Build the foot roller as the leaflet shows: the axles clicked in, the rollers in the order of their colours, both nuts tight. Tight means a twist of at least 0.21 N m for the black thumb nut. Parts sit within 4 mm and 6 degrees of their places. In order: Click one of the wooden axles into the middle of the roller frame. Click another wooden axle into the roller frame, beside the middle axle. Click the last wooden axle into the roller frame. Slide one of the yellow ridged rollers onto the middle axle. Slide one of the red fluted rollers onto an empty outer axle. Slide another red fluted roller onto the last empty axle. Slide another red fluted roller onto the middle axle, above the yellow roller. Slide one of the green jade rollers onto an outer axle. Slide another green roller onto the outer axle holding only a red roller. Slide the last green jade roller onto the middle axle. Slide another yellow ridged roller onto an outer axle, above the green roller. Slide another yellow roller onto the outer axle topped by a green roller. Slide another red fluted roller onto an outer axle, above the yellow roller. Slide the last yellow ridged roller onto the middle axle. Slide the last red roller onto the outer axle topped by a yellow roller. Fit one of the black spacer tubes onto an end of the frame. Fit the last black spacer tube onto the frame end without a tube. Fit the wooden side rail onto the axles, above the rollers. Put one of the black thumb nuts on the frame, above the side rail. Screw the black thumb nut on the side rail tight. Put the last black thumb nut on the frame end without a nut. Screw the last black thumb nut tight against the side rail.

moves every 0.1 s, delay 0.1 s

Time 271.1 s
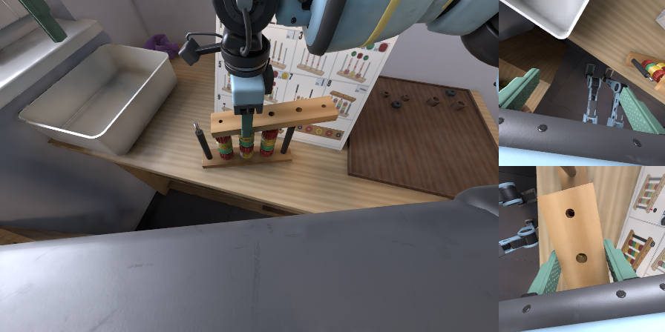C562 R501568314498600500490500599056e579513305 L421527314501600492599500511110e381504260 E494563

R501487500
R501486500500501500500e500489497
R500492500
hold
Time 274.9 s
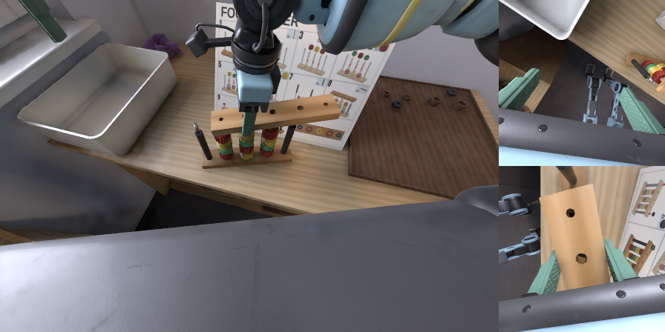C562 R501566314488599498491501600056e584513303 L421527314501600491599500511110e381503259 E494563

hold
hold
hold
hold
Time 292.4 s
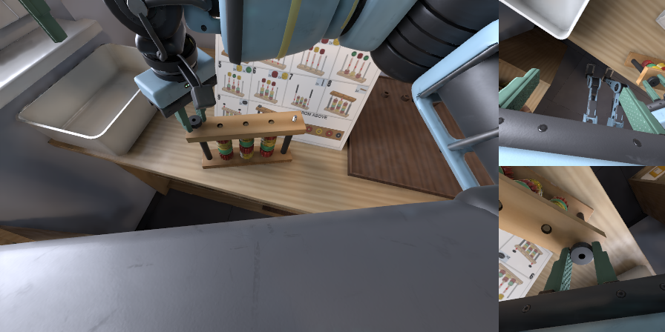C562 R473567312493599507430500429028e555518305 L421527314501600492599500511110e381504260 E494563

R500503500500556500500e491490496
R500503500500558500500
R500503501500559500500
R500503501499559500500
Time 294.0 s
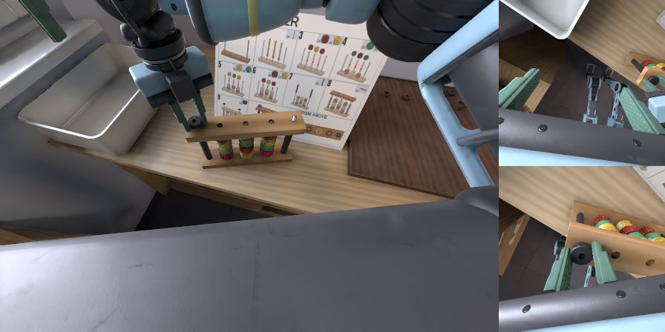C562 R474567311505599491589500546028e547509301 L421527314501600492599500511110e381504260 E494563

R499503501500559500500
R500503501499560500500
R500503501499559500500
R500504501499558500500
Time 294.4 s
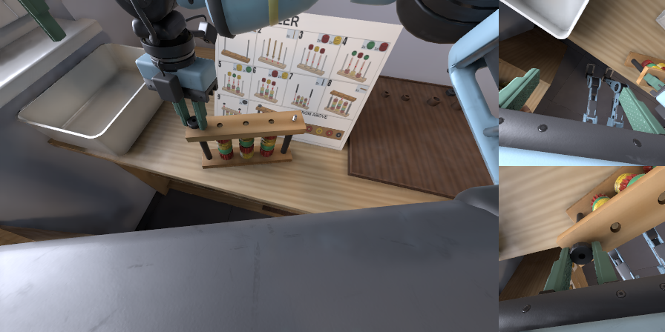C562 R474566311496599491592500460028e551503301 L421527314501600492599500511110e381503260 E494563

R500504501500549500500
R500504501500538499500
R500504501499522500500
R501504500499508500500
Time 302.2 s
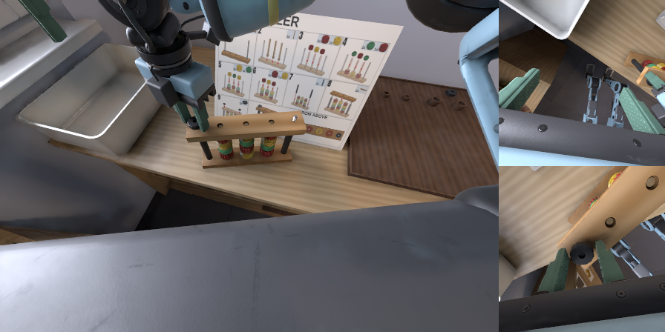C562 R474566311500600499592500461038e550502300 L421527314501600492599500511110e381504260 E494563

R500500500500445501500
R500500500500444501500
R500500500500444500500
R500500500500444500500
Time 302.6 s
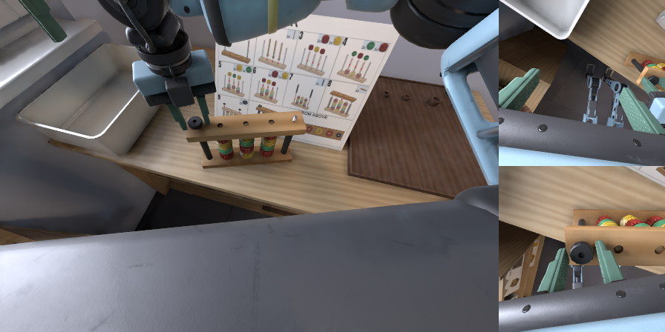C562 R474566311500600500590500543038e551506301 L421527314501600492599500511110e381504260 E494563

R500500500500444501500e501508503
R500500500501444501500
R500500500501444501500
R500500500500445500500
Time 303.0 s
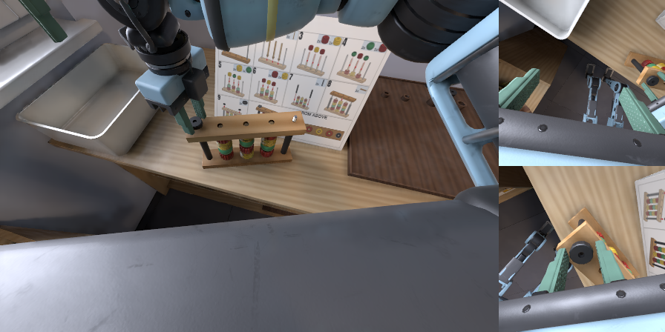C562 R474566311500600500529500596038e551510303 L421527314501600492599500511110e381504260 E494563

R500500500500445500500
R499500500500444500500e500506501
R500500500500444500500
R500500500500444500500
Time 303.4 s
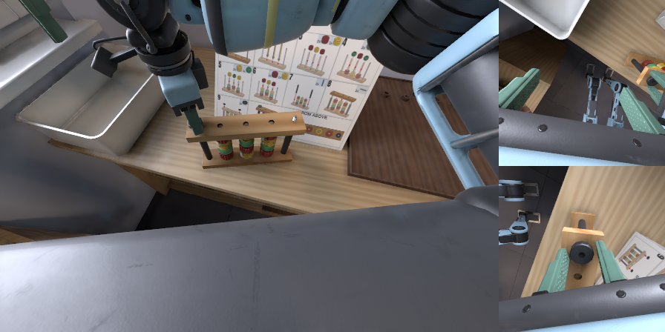C562 R474566311500600500449500586038e551514304 L421528314501600492599500511110e381504260 E494563

R500500500500445500500
R500500500500444501500
R500500500501445501500e500503501
R500500500501444500500
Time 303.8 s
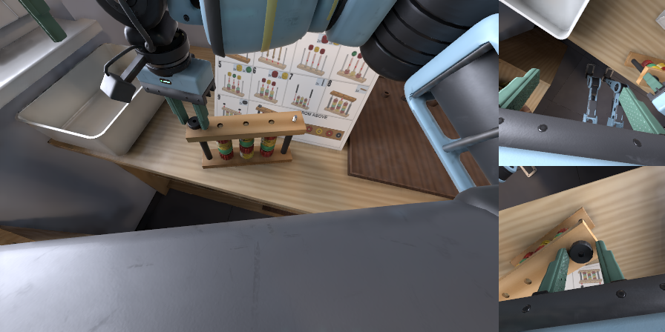C562 R474566311500600500402500519038e551517304 L421527314501600492599500511110e381504260 E494563

R500500500500444500500
R500501500500446500500
R500500501500454500500
R500500500500465500483
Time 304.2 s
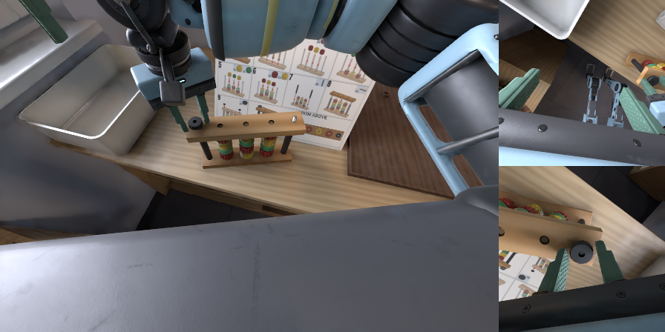C562 R474567311500600500419500441038e551519305 L421528314501600492599500511110e381504260 E494563

R500500500500481500500
R500500500500497500500
R500500500500513500500
R500500500500527500500
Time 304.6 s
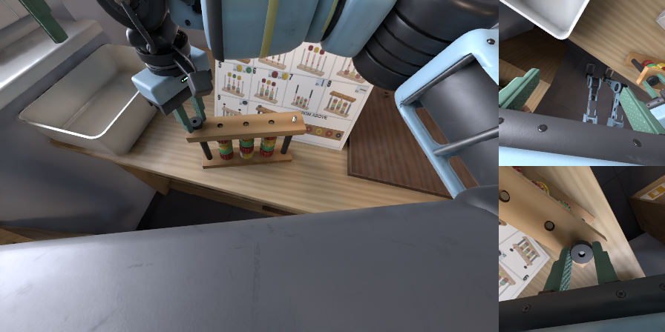C562 R474567311500600500442500419029e550520305 L421528314501600492599500511110e381504260 E494563

R500500500500540500500e501493499 Le500501500
R500500500500550500490
R500500500500555500500
R500500500500556499500
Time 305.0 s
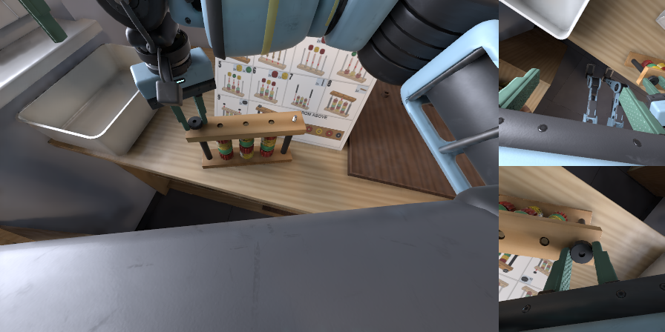C562 R474566311500600500408500462029e551518305 L421527314501600492599500511110e381504260 E494563

R500500500499556500500
R500500500499555500500
R500500500499556499500
R499500500499556499500e499490497
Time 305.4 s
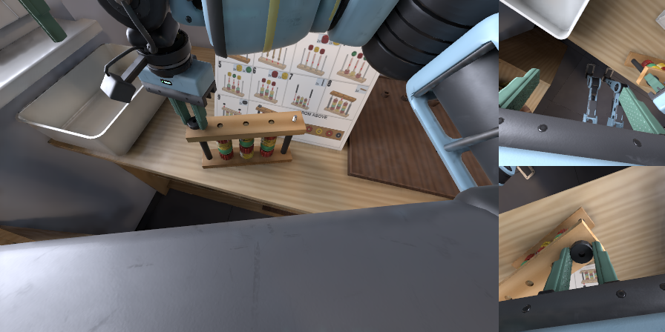C562 R474566311500600500410500543029e551516304 L421527314501600492599500511110e381504260 E494563

R499500500499555499500
R499500499499556499500
R499500499500556500500
R499501499500553500500
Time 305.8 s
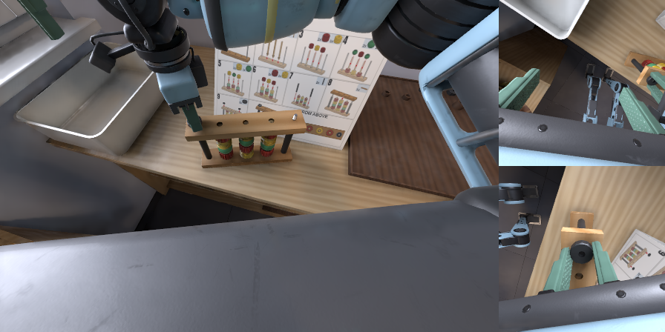C562 R474565311500600500472500596029e551511303 L421526314501600492599500511110e381503260 E494563

R499500500499540500500
R499500500499526500500
R499500500499520500500
R499501499499518500500
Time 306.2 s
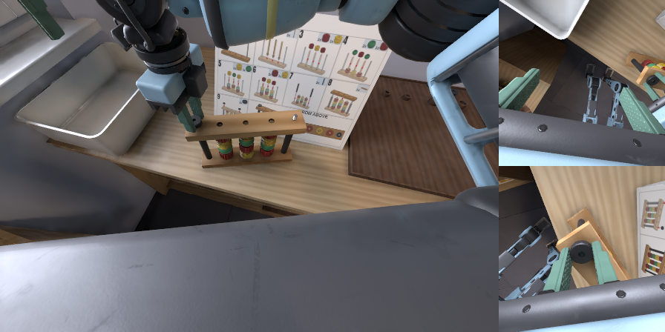C562 R474565311500600500532500595029e551509302 L421526314501600492599500511110e381503260 E494563

R499501499499518500500
R499501500499521500500
R500501500499534500500
R500501499499547500500
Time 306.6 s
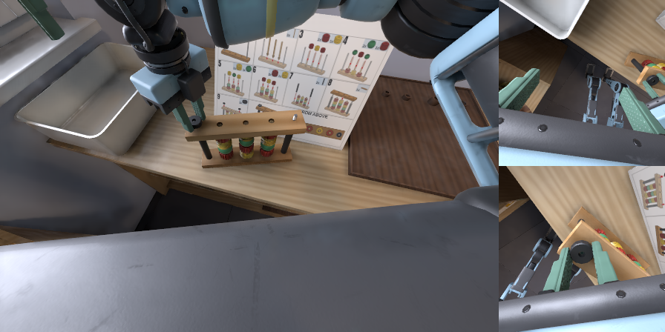C562 R474565311500600500558499582029e550508302 L421527314501600492599500511110e381503260 E494563

R500501499500554500500
R500501500499556500500
R500501501499555500500e499488496
R500501501499555500500
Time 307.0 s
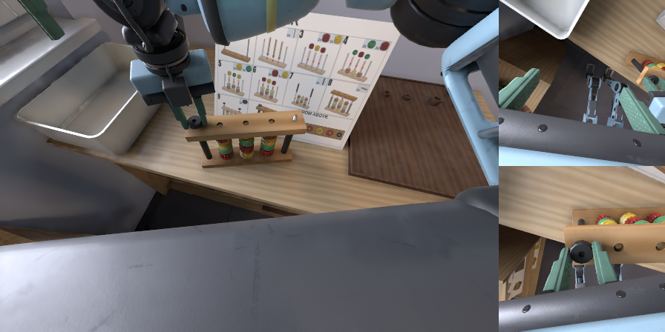C562 R474566311501600500598499519029e550505301 L421527314501600492599500511110e381503260 E494563

R500501500500556500500
R500501500500556500500
R501501500500556500500
R501501500500554499500
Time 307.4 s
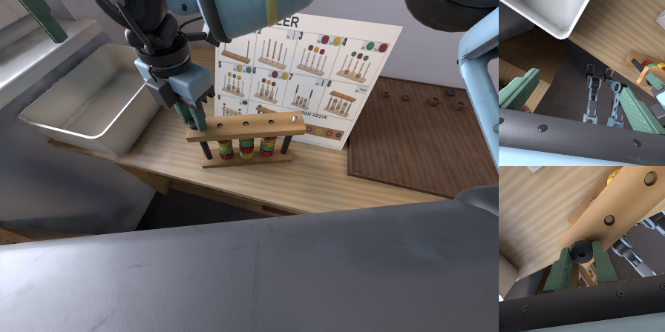C562 R474566311500600500580500440029e549500299 L421528314501600492599500511110e381504260 E494563

R501501500500546499500
R501501500500536499500
R501501500499521499500
hold
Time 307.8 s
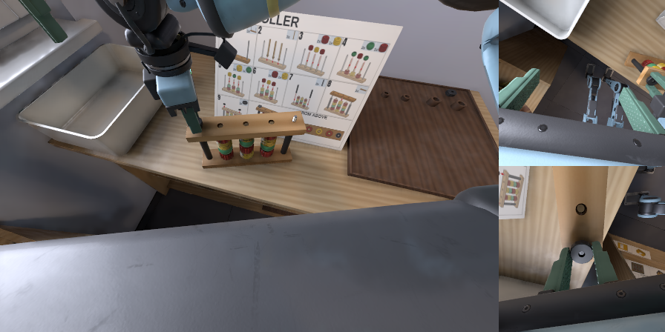C562 R473566312499600500524500403029e548496297 L421528314501600492599500511110e381504260 E494563

hold
R501501500500486499510
R501501500500470500509
R501501500499457500500
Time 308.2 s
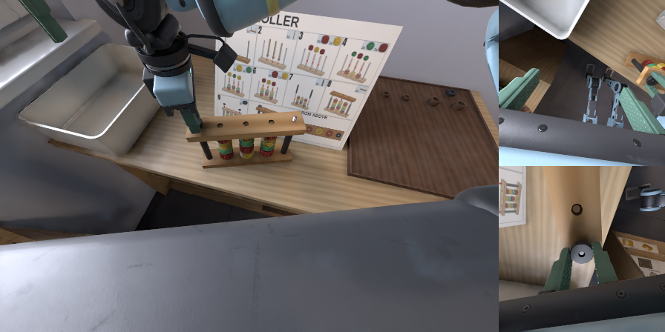C562 R474567312500600501525501403034e548496297 L421528314501600492599500511110e381504260 E494563

R500500500499449500500
R500499500500445500500e501509504
R500500500501444500500
R500500500501444501500
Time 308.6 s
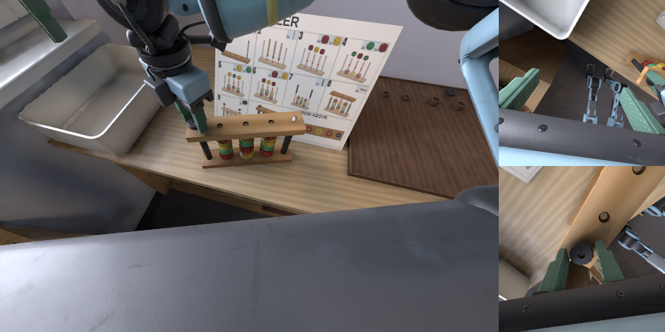C562 R474567311500600500583500444038e550501299 L421527314501600492599500511110e381504260 E494563

R499500500500444501500
R500500500500444500500
R500500500500444500500
R500500500500445501500
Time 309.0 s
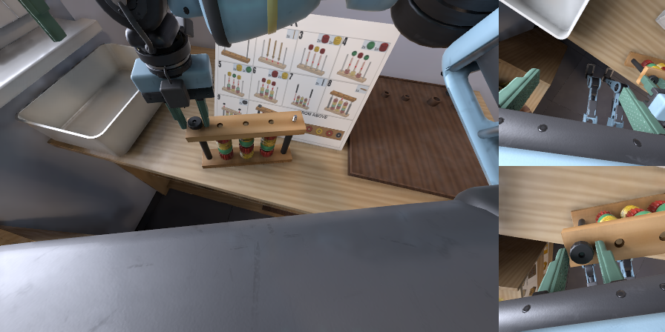C562 R474566311500600500597500524038e550506301 L421527314501600492599500511110e381503260 E494563

R500500500500445501500e501505502
R500500500501445500500
R499499500501444500500
R500500500500445500500
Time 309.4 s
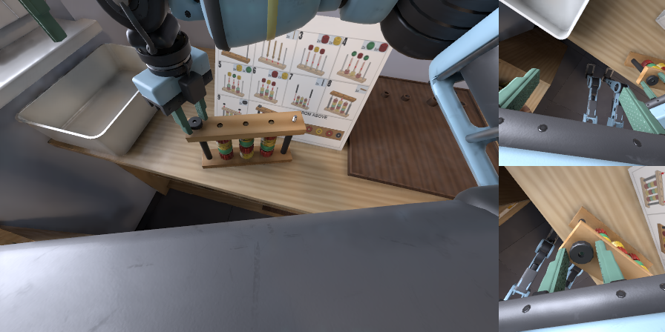C562 R474567311500600500547500588038e551509302 L421527314501600492599500511110e381504260 E494563

R500500501500445501500
R500500500500444501500
R500500500500444500500
R500500500500444500500
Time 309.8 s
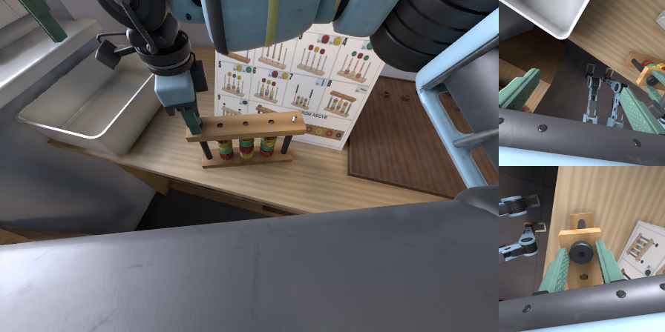C562 R474567311499600500467500594038e551514304 L421527314501600492599500511110e381504260 E494563

R500500500500444500500e498505501
R500500500501444500500
R500500500501444501500
R500501500500444500500
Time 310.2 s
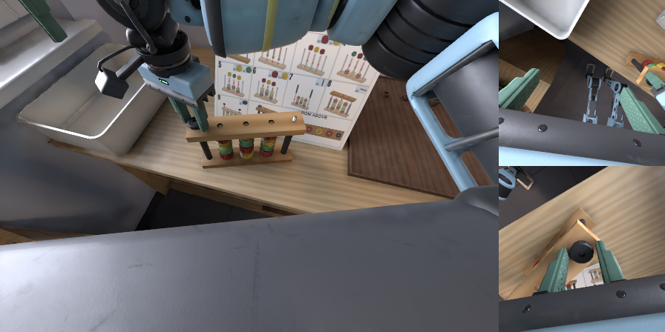C562 R474567311500600500408500539038e551516304 L421527314501600492599500511110e381504260 E494563

R500500500500445500500
R499500500500444500500e500503500
R500500500500446500500
R500500500500453500500
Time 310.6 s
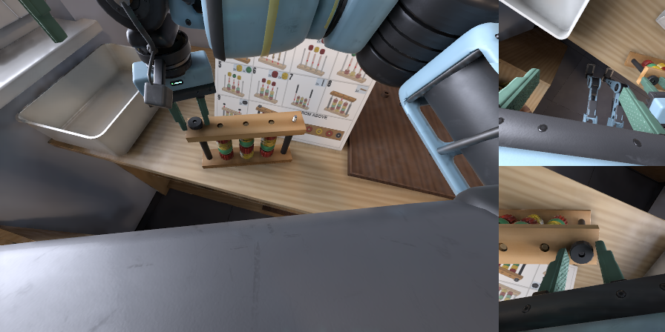C562 R474567311500600500409500458038e551519305 L421527314501600492599500511110e381504260 E494563

R500500500500464500483
R500500500500481500500
R500500500500498500500
R500500500500513500500
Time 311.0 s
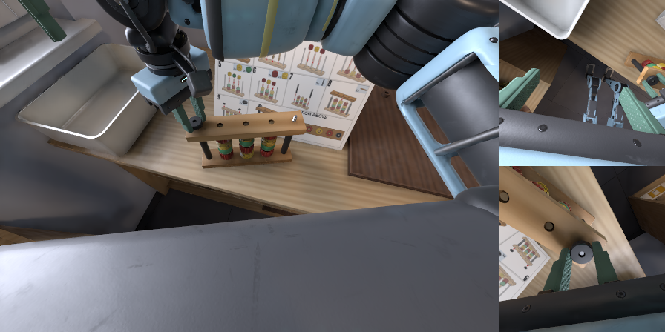C562 R474566311500600500443500418029e550520305 L421527314501600492599500511110e381503260 E494563

R500500500500526500500
R500500500500540500492
R500500500500551500500
R500500500500555500500e500493499
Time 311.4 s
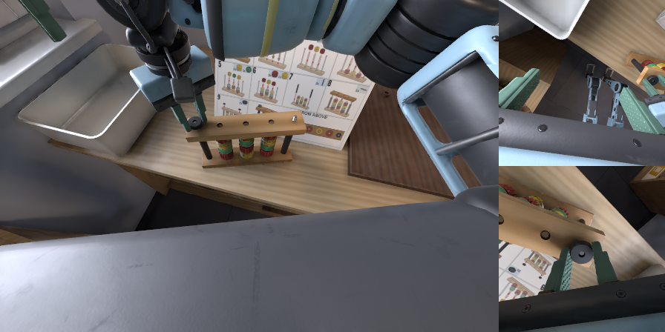C562 R474566311500600500417500444029e551519305 L421527314501600492599500511110e381503260 E494563

R500500500500555499500
R500500500499556499500
R500500500499556500500
R500500500500555499500
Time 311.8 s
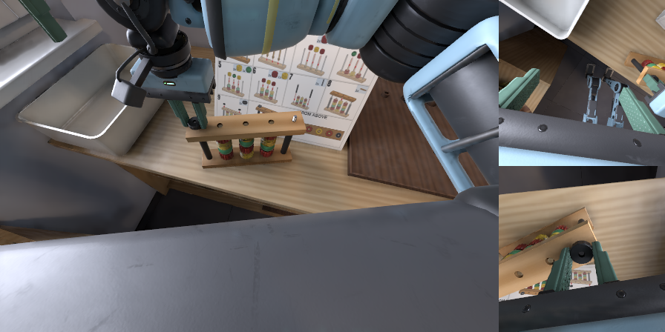C562 R474567311500600500403500523029e551517304 L421527314501600492599500511110e381504260 E494563

R500500500500555499500e500492498
R500500500499556500500
R500500500499557500500
R500501500499556500500
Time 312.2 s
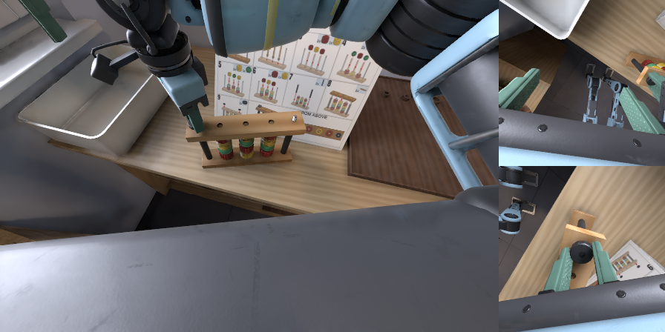C562 R474567312500600500451500587028e551514304 L421527314501600492599500511110e381504260 E494563

R500501499499555499500e499490497
R500501499499555499500
R500501500499556500500
R500501500499555500500
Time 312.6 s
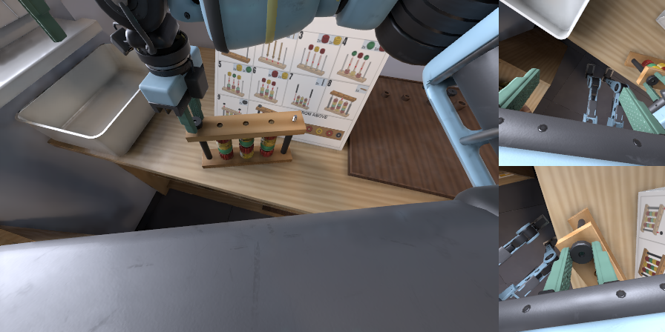C562 R474566311500600500532500595028e551510303 L421527314501600492599500511110e381504260 E494563

R500501500499555500500
R500501500499556500500
R500501500500556500500
R500501500500556500500
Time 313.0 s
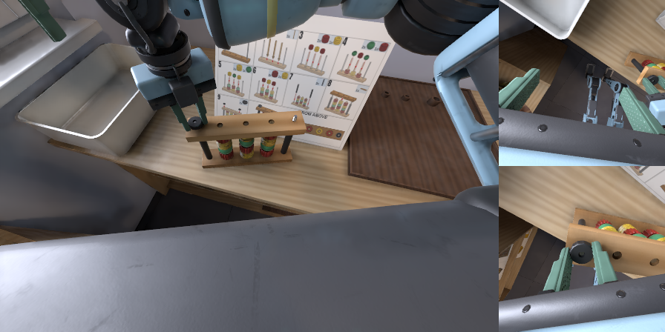C562 R474566311500600500592500540028e551507302 L421527314501600492599500511110e381503260 E494563

R500501500499555499500e498488495
R500501500499555499500
R500501500500556499500
R501501500500556499500
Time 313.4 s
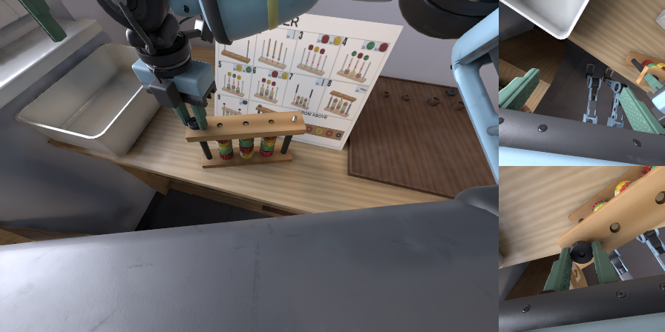C562 R474567311499600500591501459028e550502300 L421527314501600492599500511110e381504260 E494563

R501501500499554499500
R501501500499547499500
R501501500499536499500
R501501500499520499500
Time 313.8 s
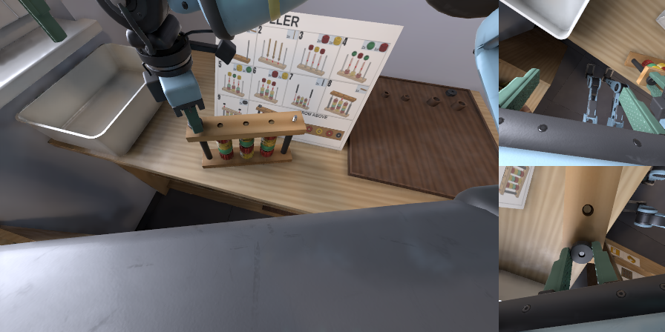C562 R474567312499600500536501407028e549497297 L421527314501600492599500511110e381504260 E494563

R501501500499507499500
hold
hold
R501501500499486500510
